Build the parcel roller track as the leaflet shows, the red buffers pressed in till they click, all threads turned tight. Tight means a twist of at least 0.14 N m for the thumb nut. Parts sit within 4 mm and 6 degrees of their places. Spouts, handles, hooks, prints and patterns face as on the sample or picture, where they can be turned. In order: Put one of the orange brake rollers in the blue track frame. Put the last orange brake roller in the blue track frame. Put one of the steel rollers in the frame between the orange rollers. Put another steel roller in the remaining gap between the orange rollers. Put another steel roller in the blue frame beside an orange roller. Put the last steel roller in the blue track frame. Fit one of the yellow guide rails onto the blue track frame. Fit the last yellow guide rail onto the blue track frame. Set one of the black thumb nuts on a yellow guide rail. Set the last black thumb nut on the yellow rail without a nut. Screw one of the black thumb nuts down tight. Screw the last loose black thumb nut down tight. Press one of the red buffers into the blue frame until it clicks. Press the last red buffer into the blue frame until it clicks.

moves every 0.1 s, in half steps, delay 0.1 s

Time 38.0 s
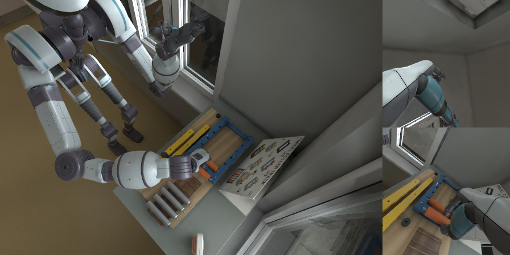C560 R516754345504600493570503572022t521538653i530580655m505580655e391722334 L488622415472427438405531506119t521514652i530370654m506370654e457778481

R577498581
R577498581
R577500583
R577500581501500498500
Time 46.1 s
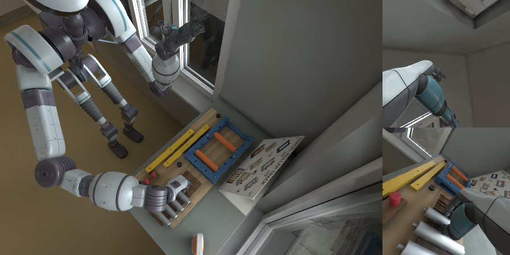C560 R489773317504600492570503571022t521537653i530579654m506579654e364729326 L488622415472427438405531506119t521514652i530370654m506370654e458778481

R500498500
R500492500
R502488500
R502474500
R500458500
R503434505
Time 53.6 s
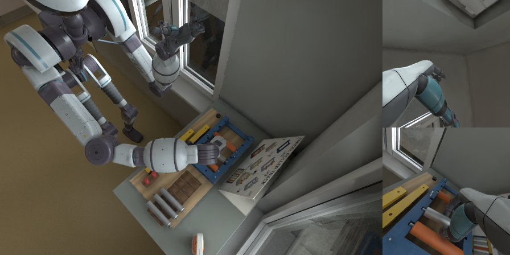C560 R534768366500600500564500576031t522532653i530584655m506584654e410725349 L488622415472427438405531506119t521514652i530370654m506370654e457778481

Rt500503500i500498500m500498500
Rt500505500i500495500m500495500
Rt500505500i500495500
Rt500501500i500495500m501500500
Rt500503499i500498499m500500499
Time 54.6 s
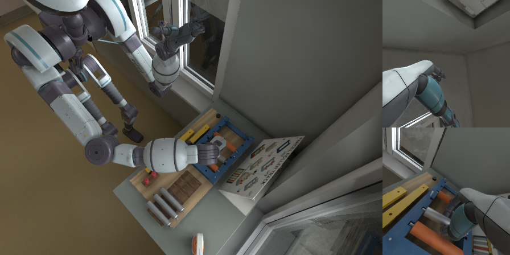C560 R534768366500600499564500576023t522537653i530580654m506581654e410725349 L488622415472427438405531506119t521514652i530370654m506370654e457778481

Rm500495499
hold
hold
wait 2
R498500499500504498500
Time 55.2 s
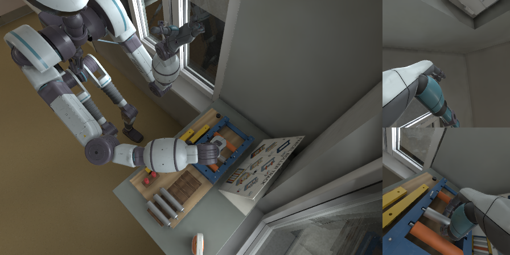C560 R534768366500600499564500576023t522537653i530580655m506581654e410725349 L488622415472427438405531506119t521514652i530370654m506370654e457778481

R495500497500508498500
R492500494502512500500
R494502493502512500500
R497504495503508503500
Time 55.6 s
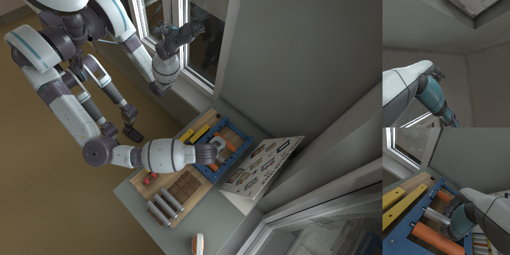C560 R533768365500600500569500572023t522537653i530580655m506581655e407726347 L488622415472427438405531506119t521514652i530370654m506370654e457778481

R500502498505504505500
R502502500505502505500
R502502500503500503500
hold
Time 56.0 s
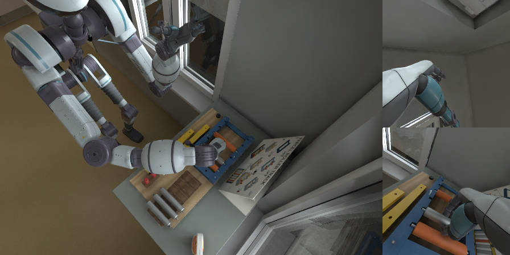C560 R533769364497600503571500570023t522537653i530580655m506581655e408726348 L488622415472427438405531506119t521514652i530370654m506370654e457778481

hold
hold
Rt501509498i499494498m500496498
R500498500t500503500i500498500m500499500
Rt500499500i500501500m500501500
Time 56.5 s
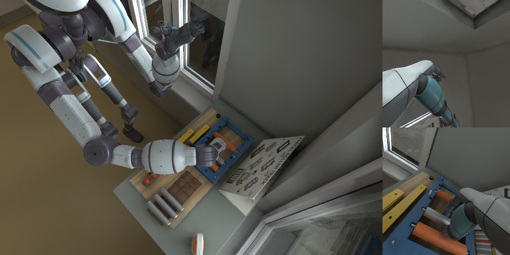C560 R533769364497600503571500571024t522536653i530580655m505581654e408726348 L488622415472427438405531506119t521514652i530370654m506370654e457778481

R500494500
R498484500
R498470499i500499500
R491452490t500501500
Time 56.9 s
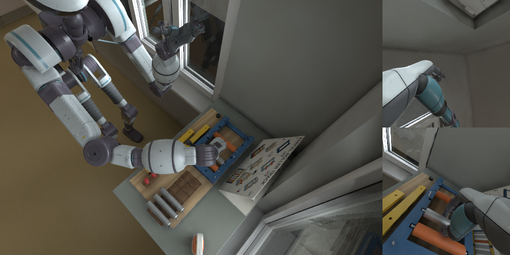C560 R533767364497600503571500571026t521535653i530581655m505582655e408725348 L488622415472427438405531506119t521514652i530370654m506370654e457778481

R480442478
R455454452m500499500e460482459
R430480429498500500500
R417498412t500499500
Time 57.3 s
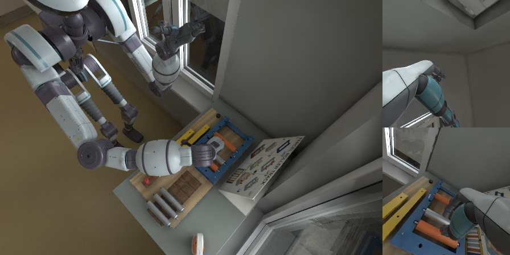C560 R525757356498600502571501571025t522536653i530580655m506581655e401722340 L488622416472427438405531506119t521514652i530370654m506370654e457778482

R415502412498500501500
R417498412
R418500414497498503500e427496459
R417500412e430492462
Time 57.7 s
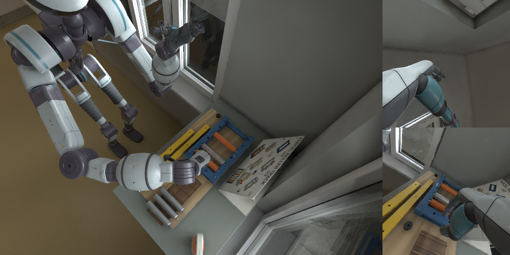C560 R508757338498600500571502571025t521535653i530580655m506581655e385723331 L488622415472427438405531506119t521514652i530370654m506370654e457778481

R417500412e429492467
R417500412498500500500e430492470
R418502416496500501500e433492472
R424502421
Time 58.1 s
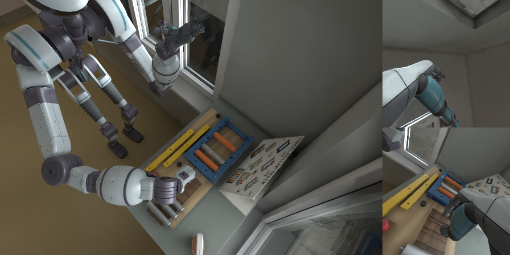C560 R491757320498600498570503571025t521535653i530580655m506581655e371722325 L488622415472427438405531506119t521514652i530370654m506370654e457778481

R435508432498500500500
R455516452
R474524472
R489524488499500502500
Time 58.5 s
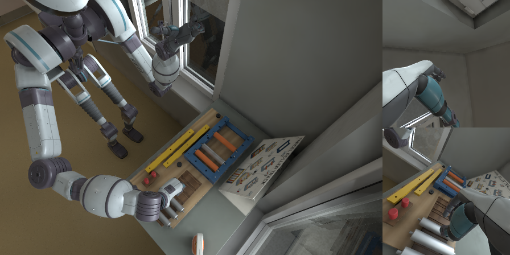C560 R482760310498600497570503571025t521535653i530580655m506581655e363722323 L488622415472427438405531506119t521514652i530370654m506370654e458778481

R497518497
hold
hold
R500500500
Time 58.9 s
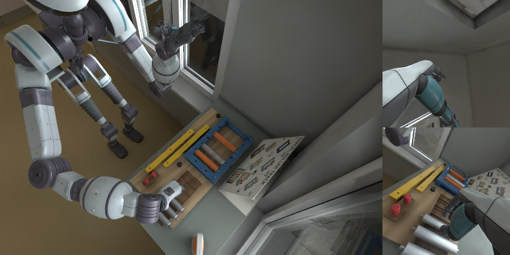C560 R481763309497600497570505571025t521535653i530580655m506581655e362723323 L488622415472427438405531506119t521514652i530370654m506370654e457778481

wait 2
R505514503
R510528506500498500500
R510540506
R507540502
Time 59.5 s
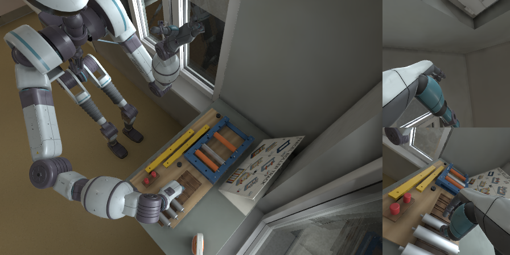C560 R481765310497600497570505571025t521535653i530580655m506581655e363724324 L488622415472427438405531506119t521514652i530370654m506370654e457778481

R502540501
R500532502
R500518502
R501508502t500502500
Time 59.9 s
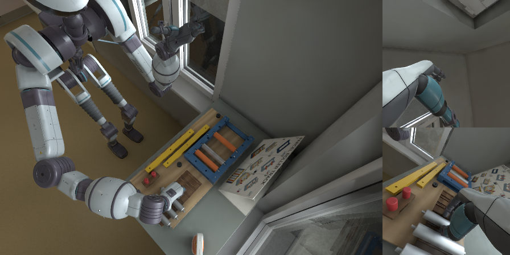C560 R482773310497600497570505572027t521533653i530580655m506581655e364727325 L488622415472427438405531506119t521514652i530370654m506370654e457778481

hold
Rt500503500i500501500
hold
R500502498t501504500
R497502497i499501500
Rt501504500
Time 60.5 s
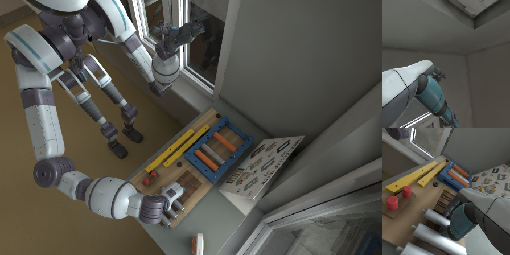C560 R482773310497600497570505572026t521534654i530581655m506581655e364727325 L488622415472427438405531506119t521514652i530370654m506370654e457778481

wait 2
Ri501500500
Ri501496500
Ri500494500
Ri500499500
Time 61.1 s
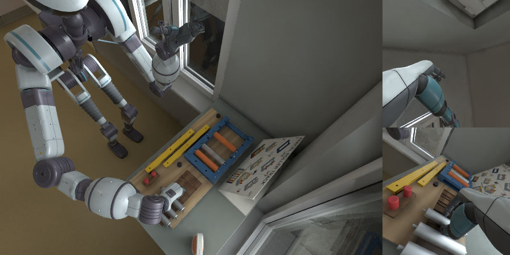C560 R482773310497600497570505572024t521536654i530580655m506581655e364727325 L488622415472427438405531506119t521514652i530370654m506370654e457778481

Rt501510498i500496498m500497499
Rt501518495i500491497m500494498
Rt502522493i500487496m501493497
hold
Rm501493498
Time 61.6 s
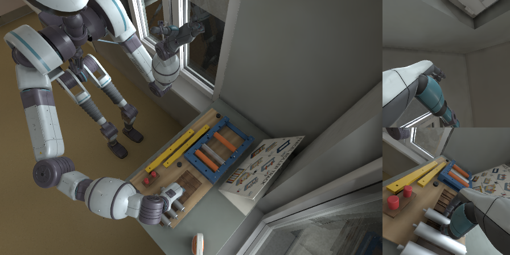C560 R482774309497600497570505572022t521538653i530579655m506580654e364727325 L488622415472427438405531506119t521514652i530370654m506370654e457778481

R500502500i499487496m500493498
hold
R500500500
R500496500
R502492500
R502484500e499488494
R500468500
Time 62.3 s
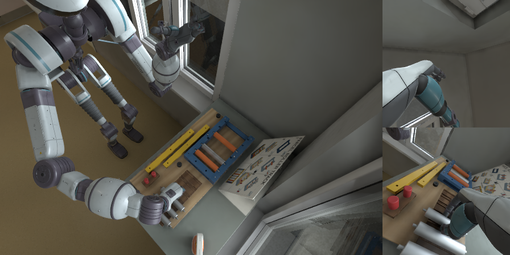C560 R482773309497600497570505572022t521538653i530579655m506580655e364727325 L488622415472427438405531506119t521514652i530370654m506370654e457778481

R498448500
R506428509
R522412521502500500500
R544424544501500498500
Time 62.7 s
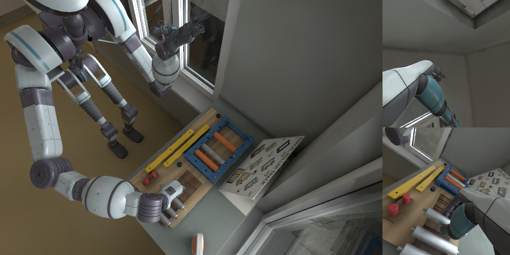C560 R483759311497600497570504572022t521538653i530579655m506580655e365722323 L488622415472427438405531506119t521514652i530370654m506370654e457778481

R565456568503500497500e548490510
R577486583503500497500e556502518
R582498586503500497500e562506525
R582500586503502497500e563510529
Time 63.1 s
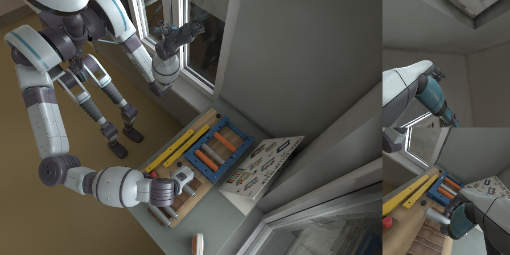C560 R498754326499600499570502572022t521538653i530579655m506580655e376721326 L488622415472427438405531506119t521514652i530370654m506370654e457778481

R582498586505502495500e564508531
R582500586
R582498586503500495500
R583498588505500495500
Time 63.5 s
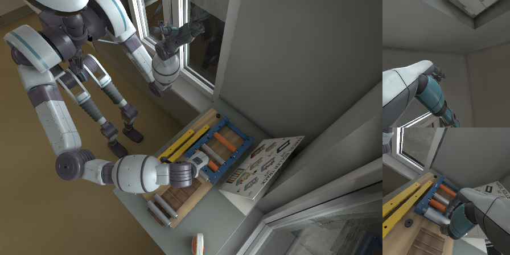C560 R515754344501600502570498571022t521538653i530579655m506580655e390722333 L488622415472427438405531506119t521514652i530370654m506370654e457778481

R582500586505500495500
R582500586503500495500e567498545
R582498586503502495500e565492545
R577502581503502495500
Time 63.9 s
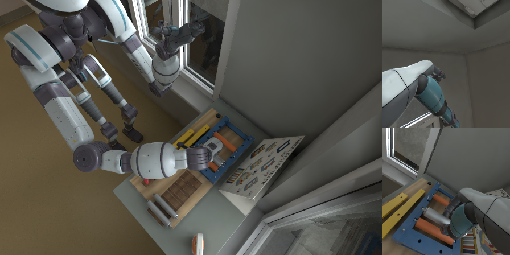C560 R529754359503600504570495571022t521538653i530579655m506580655e401723341 L488622415472427438405531506119t521514652i530370654m506370654e457778481

R568508573503500495500
R549520553
R528528530
R511530510
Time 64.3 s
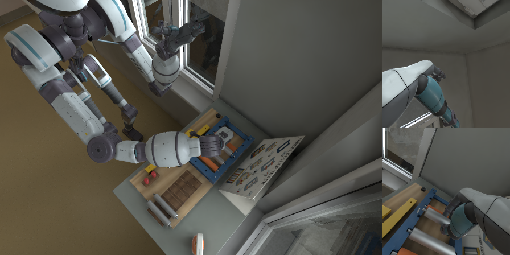C560 R542757373505600506570492571022t521538653i530579655m506580655e413722350 L488622415472427438405531506119t521514652i530370654m506370654e457778481

R500524500
R498514500
hold
R500498500499500498500
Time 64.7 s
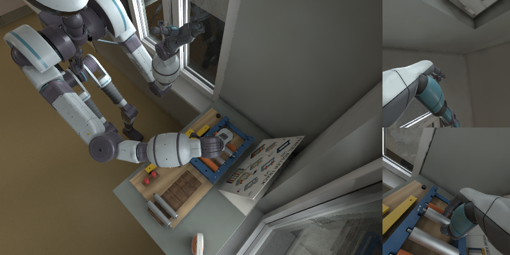C560 R543761374506600506570492570022t521538653i530579655m506580655e413724352 L488622415472427438405531506119t521514652i530370654m506370654e457778481

hold
hold
hold
hold
hold
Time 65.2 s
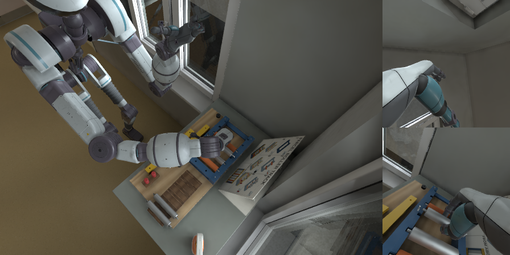C560 R543761373506600506570491571022t521538653i530579655m506580655e413725352 L488622415472427438405531506119t521514652i530370654m506370654e457778481

R494508500503500497500
R489516499505500495500
R489526497505500495500
R493524498
R496526501
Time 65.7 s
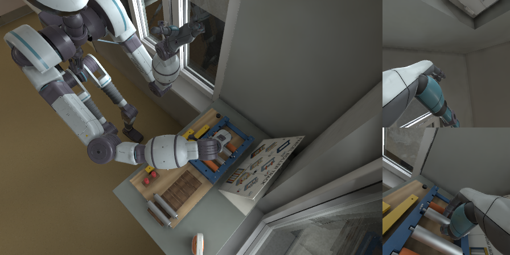C560 R541764373509599508570488570022t521538653i530579655m506580655e410728351 L488622415472427438405531506119t521514652i530370654m506370654e457778481

R499522502
R500512502
hold
hold
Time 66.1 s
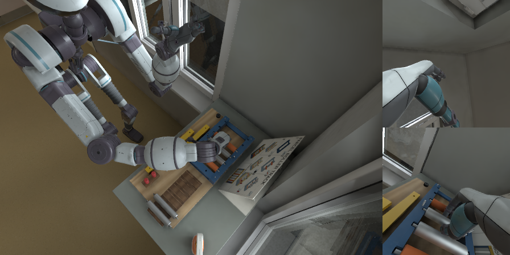C560 R541768373510599509570487570022t521538653i530579655m506580655e409730352 L488622415472427438405531506119t521514652i530370654m506370654e457778481

hold
Rt502515496i500490497m500494498
Rt501505499i500497499m500498499
R500500500t500499500i500501500m500501500
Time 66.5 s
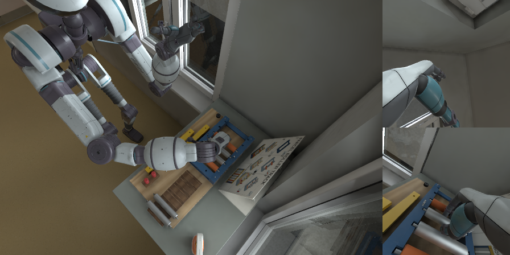C560 R541768373510599509570487570022t522537653i530579655m506580655e409730352 L488622415472427438405531506119t521514652i530370654m506370654e457778481

R500498500
R500488500t500499500i500501500m500501500
R500474498e499484490
R491452490e495478479
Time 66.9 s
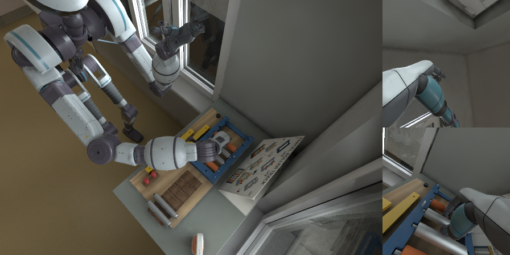C560 R541767374509599509570487570025t521536653i530581655m506581655e409730352 L488622415472427438405531506119t521514652i530370654m506370654e457778481

R479442476t500499500m500499500e486476471
R455458452499500502500i500499500
R432480429497500505500
R418500416497500505500
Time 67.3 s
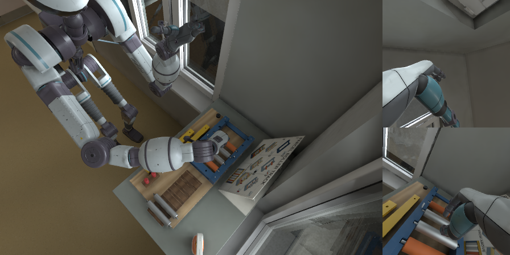C560 R535757367509599507570489570025t521535653i530581655m506581655e406726346 L488622415472427438405531506119t521514652i530370654m506370654e457778481

R418500414497500505500
R418500414497500505500e432494453
R420500415497500505500
R418500414495498505500
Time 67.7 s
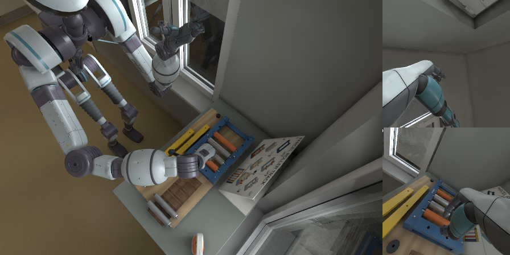C560 R518757349506600505571492570025t521535653i530580655m506581655e392727337 L488622415472427438405531506119t521514652i530370654m506370654e457778481

R418500414496498507500
R418498414496500507500
R420500415
R420500415497500505500e436484469
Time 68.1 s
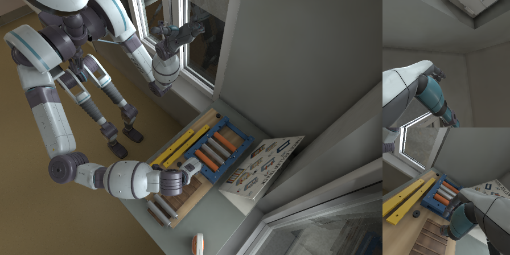C560 R499757330502600502571497571025t521535653i530580655m506581655e375725328 L488622415472427438405531506119t521514652i530370654m506370654e457778481

R418500414495500505500
R418498414495500505500
R421502417495500505500
R427504424497500505500
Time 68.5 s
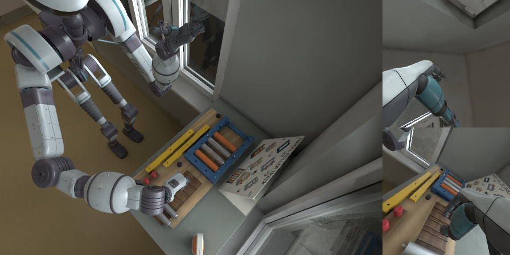C560 R485757314500600499571501571025t521535653i530580655m506581655e365723324 L488622415472427438405531506119t521514652i530370654m506370654e457778481

R437506434497500505500
R457516453
R477522473499500502500
R491524490
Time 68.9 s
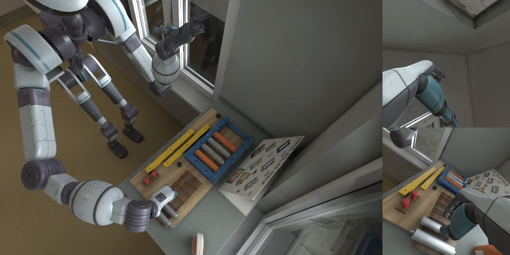C560 R473760302498600498570503571025t521535653i530580655m506581655e357722321 L488622415472427438405531506119t521514652i530370654m506370654e457778481

R497516497
R500510500
hold
hold
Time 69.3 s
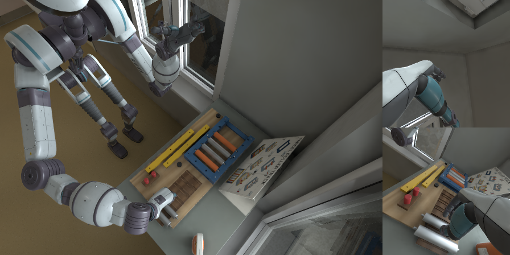C560 R473763301497600497570504571025t521535653i530580655m506581655e356723321 L488622415472427438405531506119t521514652i530370654m506370654e457778481

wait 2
R507514502e504498499
R511530503498498500500
R511542503
R509544502500498500500
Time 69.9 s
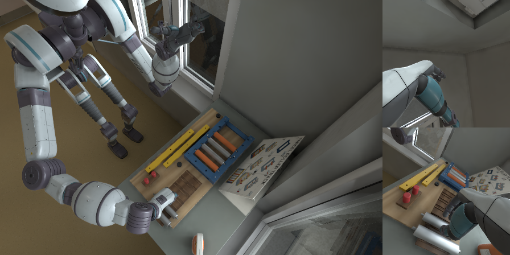C560 R474768302497600496570505572025t521535653i530580655m506581655e358723322 L488622415472427438405531506119t521514652i530370654m506370654e457778481

R504540501
R500534500
R500518500
hold
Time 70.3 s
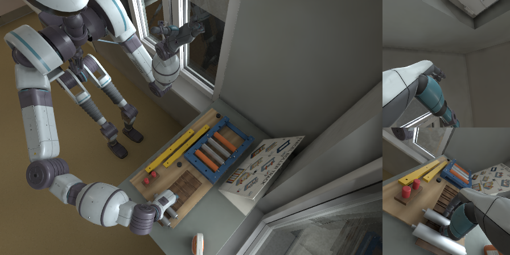C560 R475774302497600497569504572026t521534653i530580655m506581655e359726323 L488622415472427438405531506119t521514652i530370654m506370654e457778481

Rt500501500i500501500
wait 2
Ri500497500m500496500
Ri500496500m500495500
Ri500495500m500495500
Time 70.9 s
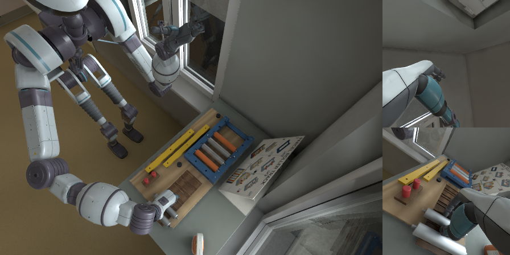C560 R475774302497600497569504572025t521534653i530579655m506579655e359726323 L488622415472427438405531506119t521514652i530370654m506370654e457778481

Rt501505499i500499499m500499499
Rt501514497i500495498m500497498
Rt502521494i500491496m500495497
Rt502522494i499489497m501493498
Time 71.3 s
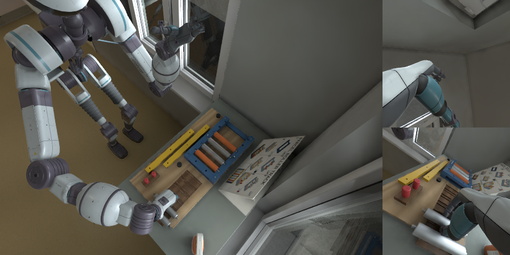C560 R475774302497600497569504572023t521535653i530577654m505578654e359726323 L488622415472427438405531506119t521514652i530370654m506370654e457778481

hold
Rm501493497
Rm500493497
hold
R500500502
R500494502
R502486500
R502468500
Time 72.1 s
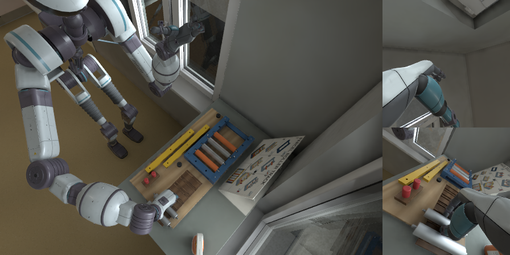C560 R475774302497600497569504572022t521535653i529577654m506578654e359726323 L488622415472427438405531506119t521514652i530370654m506370654e457778481

R500448500
R506428509
R520414522
R543424545e532472496
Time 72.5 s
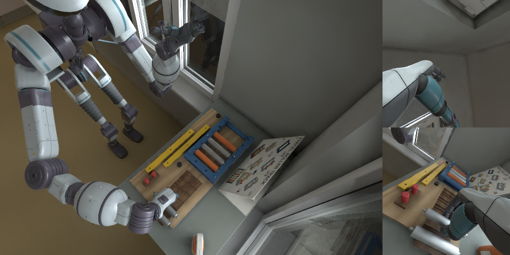C560 R475765302497600497569504572022t521535653i529578654m506578654e359723322 L488622415472427438405531506119t521514652i530370654m506370654e457778481

R567456567e547486506
R580488585502500500500e558502518
R585498588e564508523
R584498584e564506525
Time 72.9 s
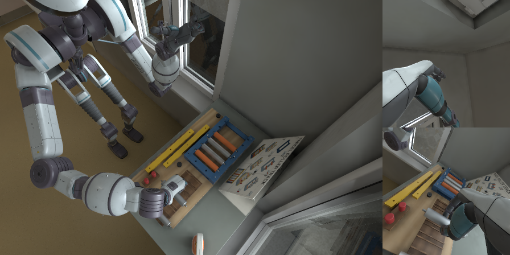C560 R489755317497600497569504572022t521535653i529578654m506578654e371720324 L488622415472427438405531506119t521514652i530370654m506370654e457778481

R582500586e567508528
R584496586501502498500e568506530
R585498588e569502534
R583500588e569500536
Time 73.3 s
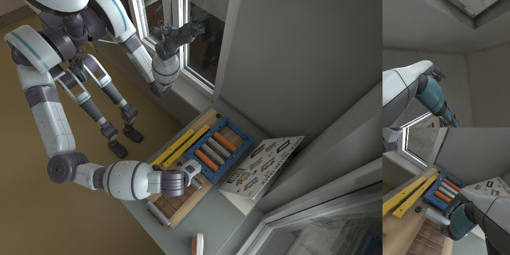C560 R504754332498600498570503571022t521535653i529578654m506578654e382721329 L488622415472427438405531506119t521514652i530370654m506370654e457778481

R582498586e572498539
R582498586501500498500e573498541
R582498586e572496546
R582498586e573492549
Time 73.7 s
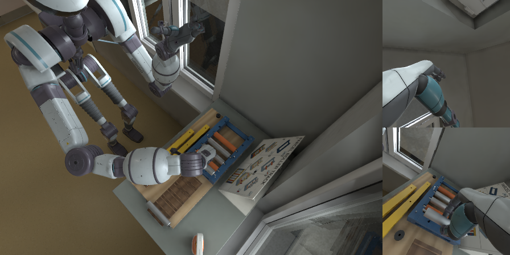C560 R521755350498600499570503571022t521535653i529578654m506578654e397721337 L488622415472427438405531506119t521514652i530370654m506370654e457778481

R582498586e572488554
R584498586e573486560
R582498586501500498500e574486562
R582500586e573482566
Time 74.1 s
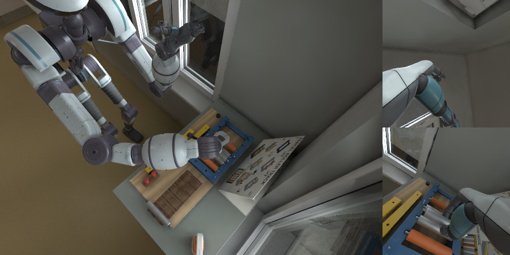C560 R539755369498600499570502571022t521535653i529578654m506578654e416717351 L488622415472427438405531506119t521514652i530370654m506370654e457778481

R582498586e570478573
R579502581499502496500e568476571
R568508573e558476566
R550520551e541476545
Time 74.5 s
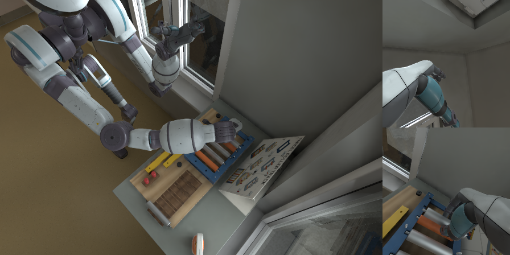C560 R556755386499600500571501571022t521535653i529578654m506578654e431712366 L488622415472427438405531506119t521514652i530370654m506370654e457778481

R528526528e522482521
R510530508e504490501
R501522498t501520494i500488496e499496494
R499512496e497498495
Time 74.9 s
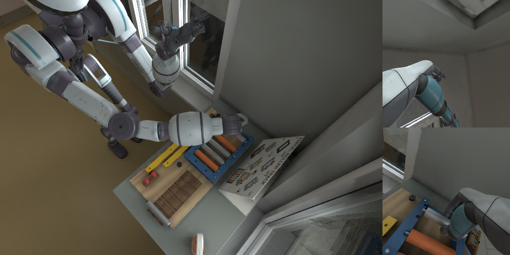C560 R561760392499600499571501571022t521535653i529578654m506578654e434710369 L488622415472427438405531506119t521514652i530370654m506370654e457778481

R500506498e497500497
hold
hold
hold
